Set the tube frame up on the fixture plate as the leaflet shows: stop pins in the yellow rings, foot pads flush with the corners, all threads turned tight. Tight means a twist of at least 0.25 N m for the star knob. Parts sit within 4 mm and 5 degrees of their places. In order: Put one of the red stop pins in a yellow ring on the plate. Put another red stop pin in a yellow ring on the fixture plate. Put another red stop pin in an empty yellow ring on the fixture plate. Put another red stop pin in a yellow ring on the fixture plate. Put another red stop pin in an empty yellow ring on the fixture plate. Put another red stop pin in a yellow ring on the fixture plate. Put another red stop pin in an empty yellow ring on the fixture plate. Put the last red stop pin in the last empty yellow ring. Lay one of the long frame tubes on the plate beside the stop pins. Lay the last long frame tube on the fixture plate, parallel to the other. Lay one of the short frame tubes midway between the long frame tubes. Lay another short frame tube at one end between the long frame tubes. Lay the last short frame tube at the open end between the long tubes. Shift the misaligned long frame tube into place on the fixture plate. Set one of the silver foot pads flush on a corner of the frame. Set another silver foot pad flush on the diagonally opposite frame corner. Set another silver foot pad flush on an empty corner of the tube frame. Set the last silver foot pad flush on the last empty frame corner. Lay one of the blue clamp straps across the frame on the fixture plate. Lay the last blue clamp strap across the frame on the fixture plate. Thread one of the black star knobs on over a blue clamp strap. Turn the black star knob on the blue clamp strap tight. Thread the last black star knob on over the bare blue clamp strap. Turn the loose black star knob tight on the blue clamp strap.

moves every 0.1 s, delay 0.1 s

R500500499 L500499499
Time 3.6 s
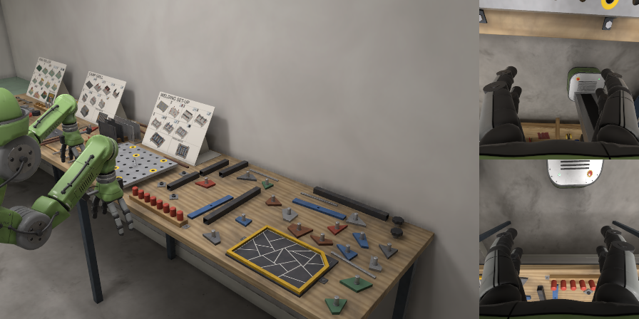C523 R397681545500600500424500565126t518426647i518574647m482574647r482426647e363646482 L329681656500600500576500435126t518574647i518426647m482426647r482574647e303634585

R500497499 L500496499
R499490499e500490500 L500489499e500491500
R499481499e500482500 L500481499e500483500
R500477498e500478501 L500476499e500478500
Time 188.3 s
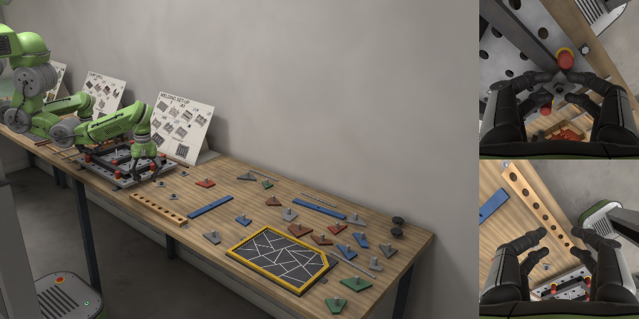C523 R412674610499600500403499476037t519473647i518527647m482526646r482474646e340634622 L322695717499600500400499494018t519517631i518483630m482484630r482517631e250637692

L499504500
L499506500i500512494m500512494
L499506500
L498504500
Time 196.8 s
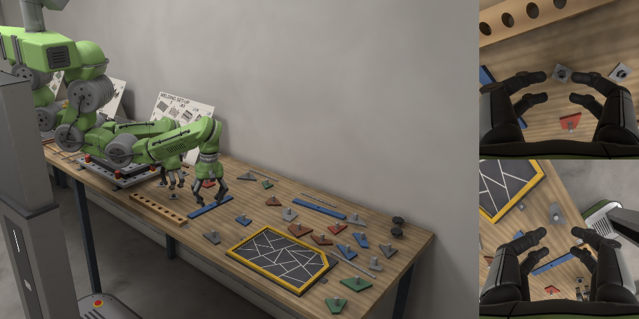C523 R475674568499600500403499476037t519473647i518527647m482526646r482474646e402633580 L431699638500600499463501593033t519524630i518475630m482475630r482524630e354637644

L499508503501546500500t500495498i500508497m500508497r500492497
L499508502500545500500t500503501i500498501m500498501r500503501
L499508501500543500500
L499506501500539499500
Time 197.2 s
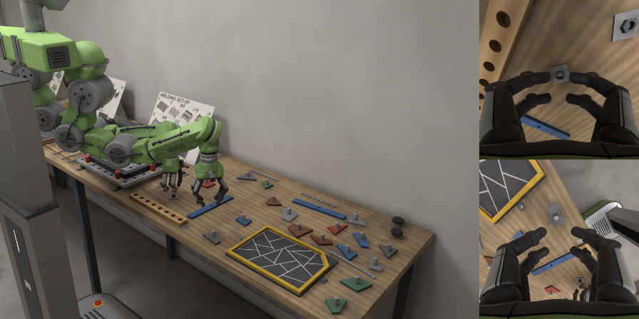C523 R475674568499600500403499476037t519473647i518527647m482526646r482474646e402633580 L431703639499600500529500596030t519524630i518477630m482478629r482522630e354640644

L499506500500533499500
L498513500500521500500
L499518500500510500500
L498519500
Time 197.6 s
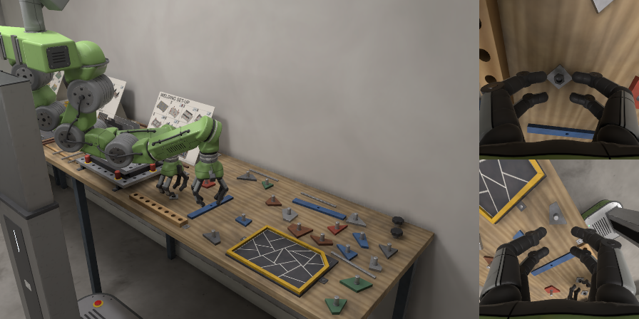C523 R475674568499600500403499476037t519473647i518527647m482526646r482474646e402633580 L431709639500600500559500580034t519525631i518475630m482475630r482525630e355643644

L499514500
L499508500
L499504500
hold
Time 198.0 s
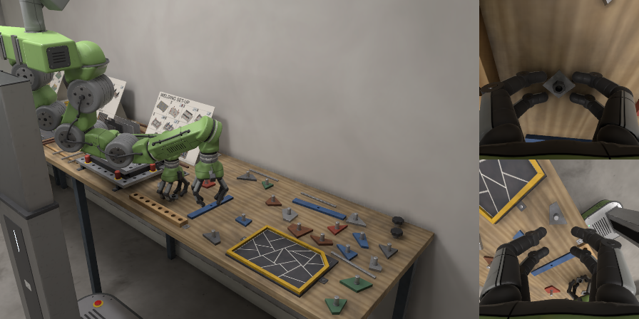C523 R475674568499600500403499476037t519473647i518527647m482526646r482474646e402633580 L432713639500600500560500580034t519525631i518475630m482475630r482525630e355644644

hold
L498501500
L498502500t500496500i500502500m500502500r500497500
Lt500494500i500505500m500504500r500495500
hold
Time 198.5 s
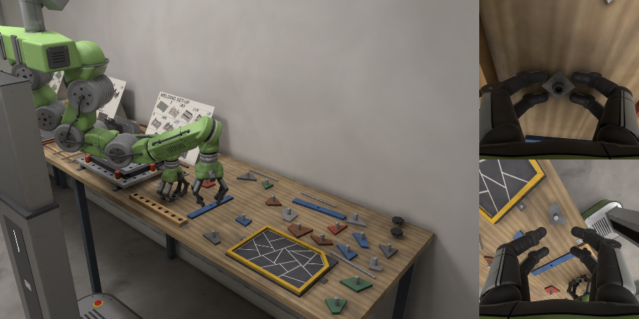C523 R475674568499600500403499476037t519473647i518527647m482526646r482474646e402633580 L432713639500600500559500580029t519522630i518477630m482477630r482523630e355644644

Li500504501m500504501r500496501
Li500504501m500504501r500496501
Lt500499501i500504501m500504501r500496501
Lt500498500i500505500m500505500r500495500
